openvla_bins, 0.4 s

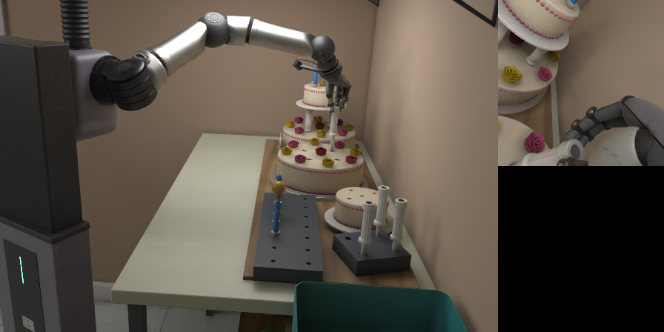R 251 -169 1504, -3 94 33, 72 -21 66, 14, tips 11 25 104, 21 50 104, 7 53 105, -8 36 47. Base. Camera 547, 3 -95 -32

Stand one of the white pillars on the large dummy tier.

127 150 136 128 128 128 1 128 128 128 128 128 128 128 128 128 128 128 128 128 128 128
